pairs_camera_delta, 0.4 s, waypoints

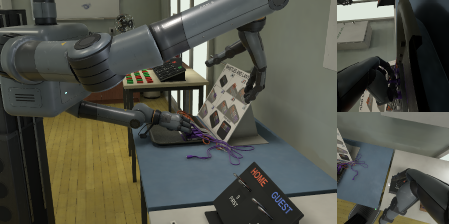R 147 -83 838, -56 61 56, 80 57 18, 96, tips 17 -13 122, 29 106 123, 6 107 125, -18 107 121. L 87 81 1489, 76 35 55, -61 7 79, 0, tips 17 -33 108, 25 -54 109, 6 -44 68, -13 -42 61. Base. Camera 558, -1 -95 -30

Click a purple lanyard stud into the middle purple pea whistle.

R: position x=+0 y=+0 z=+0 rotation rx=-0.1 ry=+0.2 rz=-0.1 thumb thumb_x=+0 thumb_y=+0 thumb_z=+0 index index_x=+0 index_y=+0 index_z=+0 middle middle_x=+0 middle_y=+0 middle_z=+0 ring ring_x=+0 ring_y=+0 ring_z=+0 | L: position x=+0 y=+6 z=+2 thumb thumb_x=+1 thumb_y=-3 thumb_z=-1 index index_x=+0 index_y=+3 index_z=-1 middle middle_x=+0 middle_y=+0 middle_z=+0 ring ring_x=+0 ring_y=+0 ring_z=-1 | base forward=+0 left=+0 turn_left=+0.0
